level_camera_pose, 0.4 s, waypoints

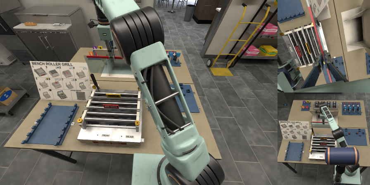R -150 360 561, -1 100 0, 5 0 100, 3. Base. Head 3 50. Camera 717, 0 76 65, 100 0 0
R462590390499600500505500600003 B500500500 E500500

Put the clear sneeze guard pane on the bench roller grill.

R463592390497600501505500600000
